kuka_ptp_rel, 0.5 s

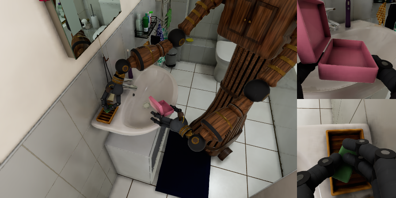R joints 44 3 43 18 -51 42, 823 -231 69, 60 18 -78, 56 -79 24, 0, tips 0 -16 144, 23 4 146, 0 2 146, -23 18 147. L joints 34 -3 34 84 -88 -27, 590 -27 74, -3 -100 -7, -100 4 -8, 60, tips 0 41 145, 23 -78 145, 0 -36 146, -23 -78 145. Torso joints 913. Camera 970 403 818, -36 -55 -75, -82 57 -3

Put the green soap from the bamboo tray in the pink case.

R: PTP_REL {A1 -8.28, A2 0.60, A3 25.96, A4 6.31, A5 -25.75, A6 -13.94}
R: GRIP(0.0)
R: SET_thumb({thumb_x 0.0, thumb_y 1.0, thumb_z -0.1})
R: SET_index({index_x 0.0, index_y -1.1, index_z 0.0})
R: SET_middle({middle_x 0.0, middle_y -1.3, middle_z 0.0})
L: PTP_REL {A1 0.05, A2 0.06, A3 -0.15, A4 0.06, A5 0.03, A6 -0.06}
L: GRIP(44.9)
